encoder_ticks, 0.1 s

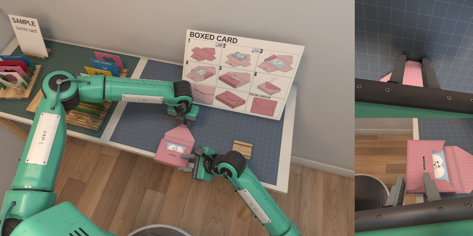R joints 29 35 -39 125 -105 70 -39, 446 -27 29, 4 80 -60, 98 7 17, 34. L joints 99 15 -111 86 -81 72 66, 616 18 15, 1 0 -100, -2 -100 0, 29. Torso joints 521. Base. Camera 141 -153 914, 47 20 -86, 29 -96 -6
2377,2443,1604,3476,858,2847,1604,34,3170,2222,790,3025,1132,2873,2802,29,521,0,0,2048

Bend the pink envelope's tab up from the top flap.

2377,2443,1602,3474,856,2849,1607,34,3171,2223,791,3025,1133,2874,2802,25,520,0,0,2048
